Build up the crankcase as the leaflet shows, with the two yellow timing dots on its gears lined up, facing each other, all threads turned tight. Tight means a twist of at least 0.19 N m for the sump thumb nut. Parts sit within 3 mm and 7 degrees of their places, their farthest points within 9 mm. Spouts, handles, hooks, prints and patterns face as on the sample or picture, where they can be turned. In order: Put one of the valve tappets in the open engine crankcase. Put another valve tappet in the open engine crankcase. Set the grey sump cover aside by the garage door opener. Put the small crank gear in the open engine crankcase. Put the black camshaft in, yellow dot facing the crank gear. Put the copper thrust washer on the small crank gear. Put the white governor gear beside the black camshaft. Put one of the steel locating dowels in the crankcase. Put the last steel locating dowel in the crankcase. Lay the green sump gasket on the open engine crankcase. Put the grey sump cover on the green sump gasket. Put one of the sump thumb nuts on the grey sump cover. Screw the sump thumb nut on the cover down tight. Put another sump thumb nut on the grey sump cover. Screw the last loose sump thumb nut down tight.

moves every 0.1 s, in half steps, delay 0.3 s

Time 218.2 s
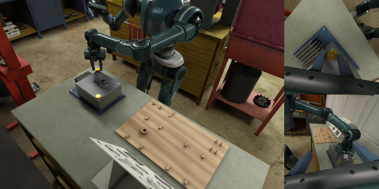C544 R443615527540525412422459453110e450659614 L435674485500600498599501511035e498616444

L500500500500392500500
L500500500500394500500
L500502500500394500500
L500502500500392500500
L500500500500392500500e501516504
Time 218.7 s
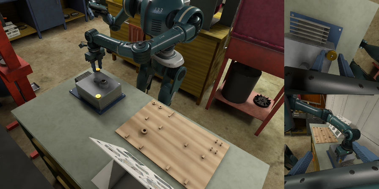C544 R443615527540525412422459453110e450659614 L435674485500600499546501589035e499619444

L500500500500392500500
L500500500500392500500
L500500500500392500500
L500500500500394500500
L502502500500400500500
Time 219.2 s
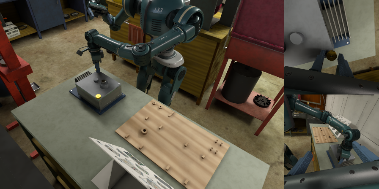C544 R443615527540525412422459453110e450659614 L435674485499600499451501587035e499622445

L500500500500436500500
L500500500500476500500
L500500500
L500500500500500500488
hold
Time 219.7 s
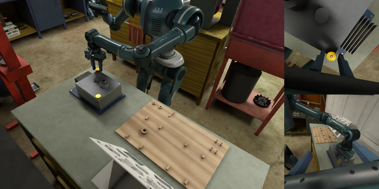C544 R443615527540525412422459453110e450659614 L435674485499600499407500537035e499624445

hold
L500500500
L500500500500508500500
L500500500500544500496
L500500500500584500500
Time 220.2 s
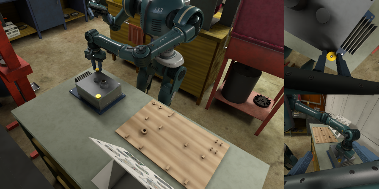C544 R443615527540525412422459453110e450659614 L435674485499600499407500537026e500624445

L500500500500604500500
L500500500500608500500
L500500500500610500500
L500498500500610500500
L500498500500608500500
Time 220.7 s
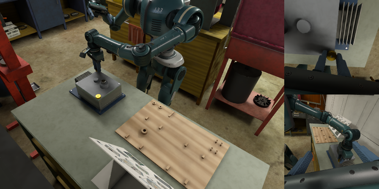C544 R443615527540525412422459453110e450659614 L435674485499600499454501589026e499622444

L500498500500608500500
L500498500500608500500
L500498500500610500500
L500498500500610500500
L500498498500608502500
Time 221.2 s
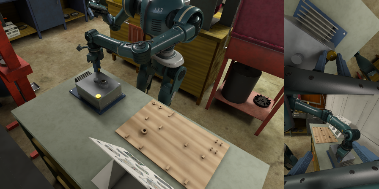C544 R443615527540525412422459453110e450659614 L435675486500600499549501587026e499618444

L498498498500608502500
L498498498498608500500
L498498498498608502500
L498498498498608502500
L498498498500610502500
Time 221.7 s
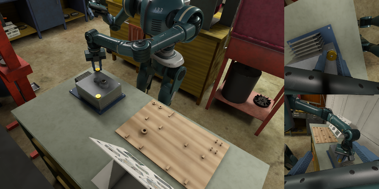C544 R443615527540525412422459453110e450659614 L435675486500600499600500507026e498616443

L498496498500610500500
L496496500498608500500
L496496500498608502500
L496496500500610502500
L496496500500602502500
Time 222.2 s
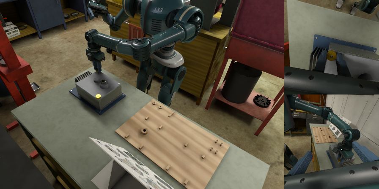C544 R443615527540525412422459453110e450659614 L436675486500600499560499420026e498614443

L496496500500566502500
hold
L500496500500506500500
hold
L500496500500502500510
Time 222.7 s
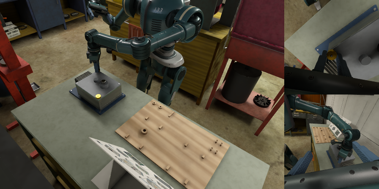C544 R443615527540525412422459453110e450659614 L435675485499600499497499400027e498613443

L500496500500502500508
hold
hold
hold
hold
hold
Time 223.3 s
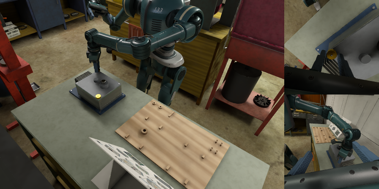C544 R443615527540525412422459453110e450659614 L435674485499600499496499400035e498612443

hold
L502502502
hold
L500502500
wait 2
L500488500
L502474500
L514454500
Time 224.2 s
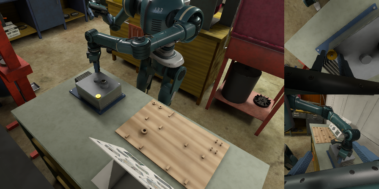C544 R443615527540525412422459453110e450659614 L435675486499600499496499400035e498613443

L530442502e515476476
Re500500502 L556440501e527478463
L576448501
L587454501
L589460501
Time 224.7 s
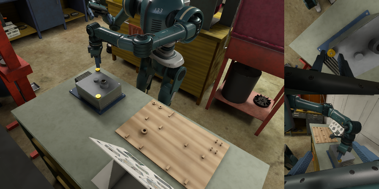C544 R443615527540525412422459453110e450660614 L442663486499600499496499400035e501608438

L582462502
L572464501
L554474501
L534484500
L516494502
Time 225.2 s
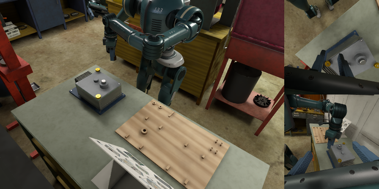C544 R443615527540525412422459453110e450659614 L463652486499600499496499400035e512603427

L504498500500500498500
L500500500
hold
hold
hold
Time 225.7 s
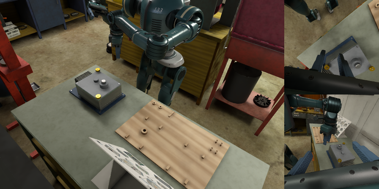C544 R443615527540525412422459453110e450659614 L468650486500600499496499400035e514601426

hold
hold
hold
hold
hold
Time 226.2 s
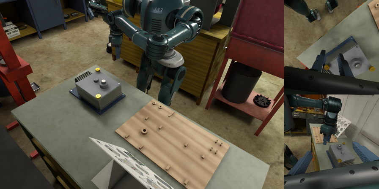C544 R443615527540525412422459453110e450659614 L468650486500600499496499400035e514602426

hold
hold
hold
hold
hold
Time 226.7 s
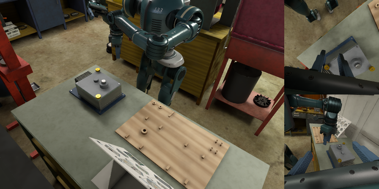C544 R443615527540525412422459453110e450659614 L468650486500600499496499400035e514602426

done
